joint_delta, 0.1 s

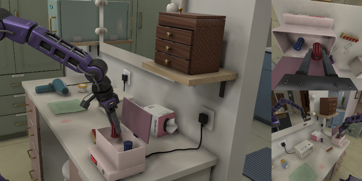R joints -23 50 15 71 1 46 -40, 569 400 128, 10 31 -95, -94 33 1, 32. Torso joints 91. Camera 1233 -294 594, -61 73 -31, 76 65 4

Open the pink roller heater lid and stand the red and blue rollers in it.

R502522500514498465495468
